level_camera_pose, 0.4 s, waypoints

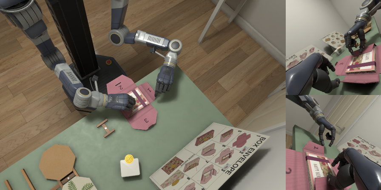R 16 950 338, 51 86 1, 86 -51 3, 14, tips 14 27 123, 15 68 125, 6 44 75, -10 41 66, -21 39 59. L 148 932 396, -18 82 -55, 25 58 78, 11, tips 16 -29 124, 15 -68 125, 6 -43 74, -10 -40 66, -22 -39 60. Base. Camera 985, 8 92 38, 100 -8 0
R504737334551586501586449503014t500500500i500500500m500500500r500500500l500500500 L537733349482582445525558578011t500500500i500500500m500500500r500500500l500500500 B500500500

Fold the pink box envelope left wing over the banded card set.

R503740334550587502587450503037t496477502i499500500m500500501 L539734350481582445525558578012t503501500
